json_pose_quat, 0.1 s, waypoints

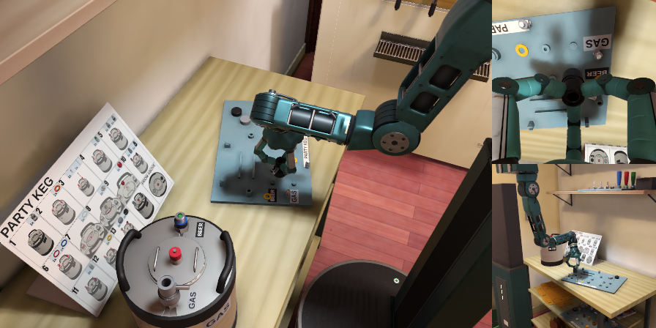R 383 -95 887, -1 0 -100, 46 89 -1, 22, tips 0 -20 135, 16 9 135, -17 10 136. Base. Camera 321 665 1705, 14 -67 -73, -98 -20 0
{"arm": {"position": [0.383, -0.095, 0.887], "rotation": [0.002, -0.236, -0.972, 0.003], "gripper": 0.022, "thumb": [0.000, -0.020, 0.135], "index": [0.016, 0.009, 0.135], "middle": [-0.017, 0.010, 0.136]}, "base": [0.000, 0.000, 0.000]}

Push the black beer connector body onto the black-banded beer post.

{"arm": {"position": [0.436, -0.049, 0.934], "rotation": [0.003, -0.013, -1.000, 0.004], "gripper": 0.007, "thumb": [0.000, -0.013, 0.131], "index": [0.005, 0.003, 0.128], "middle": [-0.005, 0.003, 0.128]}}
